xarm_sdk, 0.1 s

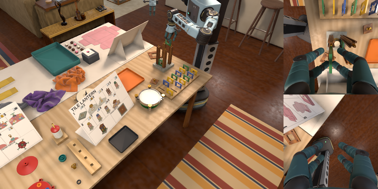R 379 -320 275, 1 0 -100, -31 -95 -1, 36, tips 19 -26 131, 19 26 131, -19 26 131, -19 -25 131. L 376 175 264, 0 0 -100, 87 49 0, 31, tips 19 23 131, 19 -24 131, -19 -9 127, -19 9 127. Base. Camera 979 1539 1157, -17 -67 -72, -97 26 -1
right.set_servo_cartesian([379.0, -319.6, 274.8, -179.7, -0.3, -17.8])
right.set_gripper_position(274)
right.move_thumb(18.6, -26.0, 131.2)
right.move_index(18.6, 26.2, 131.3)
right.move_middle(-18.6, 25.9, 131.1)
right.move_ring(-18.6, -25.5, 130.8)
left.set_servo_cartesian([376.3, 174.6, 263.8, -179.8, 0.0, 119.4])
left.set_gripper_position(235)
left.move_thumb(18.6, 23.3, 131.3)
left.move_index(18.6, -23.7, 130.9)
left.move_middle(-18.6, -9.5, 127.5)
left.move_ring(-18.6, 9.2, 126.9)
base.move(0.0, 0.0, 0.0)

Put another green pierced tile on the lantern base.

right.set_servo_cartesian([378.9, -319.8, 274.7, -179.7, -0.3, -17.8])
right.set_gripper_position(276)
right.move_thumb(18.6, -26.4, 131.0)
right.move_index(18.6, 26.5, 130.8)
right.move_middle(-18.6, 25.2, 130.9)
right.move_ring(-18.6, -25.7, 130.8)
left.set_servo_cartesian([376.5, 174.4, 260.0, -179.8, 0.1, 119.4])
left.set_gripper_position(237)
left.move_thumb(18.6, 24.0, 131.3)
left.move_index(18.6, -24.0, 130.9)
left.move_middle(-18.6, 6.0, 119.2)
left.move_ring(-18.6, -5.5, 118.7)
